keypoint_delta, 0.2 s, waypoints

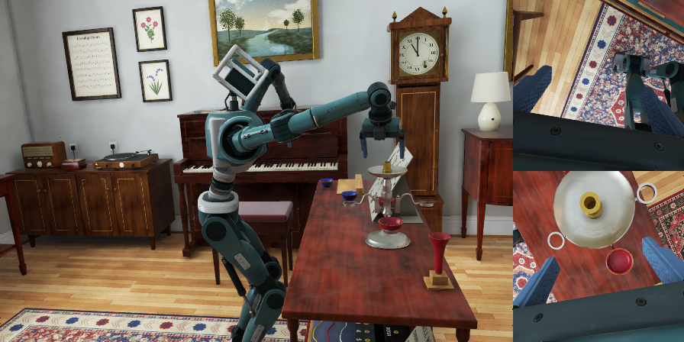R 392 264 1377, 16 93 34, 90 0 -43, 104. L 150 348 2267, 0 100 -1, -1 -1 -100, 110. Base. Camera 592, -1 21 98, 100 6 0

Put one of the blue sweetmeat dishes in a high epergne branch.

R506491559487499493495500513 L500500500 B500500500
